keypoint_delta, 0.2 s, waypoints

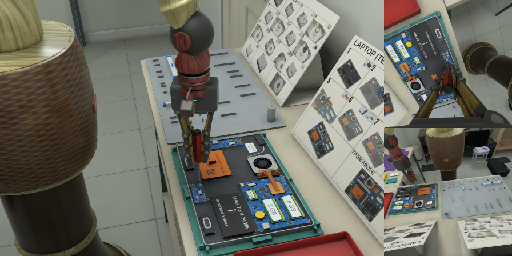R -13 575 746, 0 100 0, -99 0 13, 16. Camera 1539, -3 56 83, 100 5 0

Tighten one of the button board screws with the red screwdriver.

R500505500485500501517500498
